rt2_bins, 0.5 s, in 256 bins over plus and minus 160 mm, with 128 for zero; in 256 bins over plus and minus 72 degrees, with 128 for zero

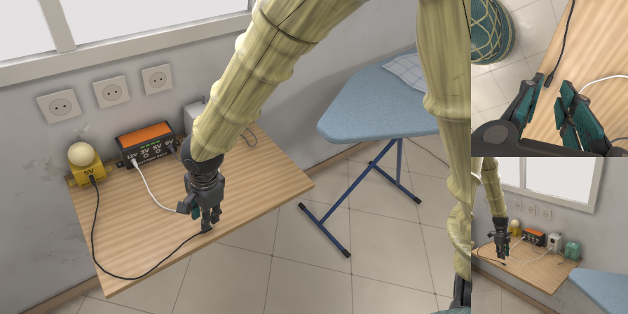R 598 -157 77, 0 -1 -100, 98 -21 0, 28. Camera 314 155 752, 38 -57 -73, -80 -60 6

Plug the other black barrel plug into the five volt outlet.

0 130 138 84 128 128 116 190
